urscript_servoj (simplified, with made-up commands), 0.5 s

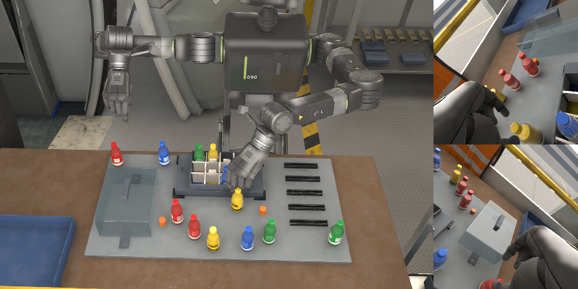R joints 124 90 -78 115 -91 88 -155, 399 -428 214, 6 0 -100, 100 0 6, 20, tips 15 23 125, 15 71 125, 6 44 75, -10 40 66, -22 39 60. L joints 112 11 -93 74 89 -56 23, 586 -93 133, 4 -4 -100, -71 70 -6, 19, tips 15 -23 125, 15 -70 126, 7 -43 74, -10 -40 65, -21 -39 59. Torso joints 204. Base. Camera 1336 -132 1087, -69 -2 -73, -3 100 0
right: servoj([2.1651, 1.5790, -1.3612, 2.0153, -1.5822, 1.5404, -2.7057])
right: rq_move(202)
right: set_thumb([0.015, 0.023, 0.125])
right: set_index([0.015, 0.071, 0.125])
right: set_middle([0.006, 0.044, 0.075])
right: set_ring([-0.010, 0.040, 0.066])
right: set_little([-0.022, 0.039, 0.060])
left: servoj([1.9592, 0.1839, -1.6239, 1.2993, 1.5539, -0.9730, 0.4081])
left: rq_move(205)
left: set_thumb([0.015, -0.023, 0.125])
left: set_index([0.015, -0.070, 0.126])
left: set_middle([0.007, -0.043, 0.074])
left: set_ring([-0.010, -0.040, 0.065])
left: set_little([-0.021, -0.039, 0.059])
set_torso([0.204])
set_base([0.000, 0.000, 0.0000])

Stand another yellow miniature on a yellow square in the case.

right: servoj([2.1645, 1.5780, -1.3616, 2.0146, -1.5827, 1.5401, -2.7054])
right: rq_move(203)
right: set_thumb([0.015, 0.022, 0.125])
right: set_index([0.015, 0.072, 0.125])
right: set_little([-0.021, 0.039, 0.060])
left: servoj([1.9274, 0.1858, -1.6373, 1.3100, 1.5235, -0.9480, 0.4203])
left: set_ring([-0.010, -0.040, 0.066])
set_base([0.000, 0.000, -0.0001])
